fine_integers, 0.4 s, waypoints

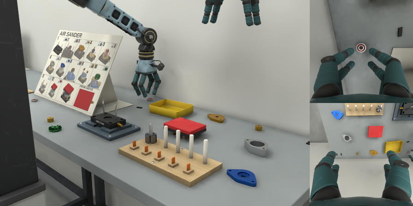R 444 -200 1214, 0 0 -100, 0 100 0, 112, tips 19 -66 131, 19 66 131, -19 66 131, -19 -66 131. L 563 246 914, 0 0 -100, -100 0 0, 33, tips 19 25 131, 19 -24 131, -19 -24 131, -19 24 131. Base. Camera -315 -682 1258, 68 68 -29, 71 -71 -1
44358,-19958,121427,-19,-31414,-2,11170,1858,-6587,13115,1857,6569,13122,-1857,6569,13121,-1857,-6571,13121,56291,24555,91351,22209,-22198,-84,3273,1857,2463,13116,1857,-2430,13108,-1857,-2429,13108,-1857,2435,13105,0,0,0

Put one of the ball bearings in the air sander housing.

44374,-20010,121426,-15,-31411,-4,11170,1858,-6583,13116,1857,6567,13122,-1857,6567,13122,-1857,-6567,13122,56404,24504,89621,22210,-22206,44,3320,1857,2438,13086,1857,-2515,13117,-1857,-2514,13116,-1857,2521,13113,-8,-5,0
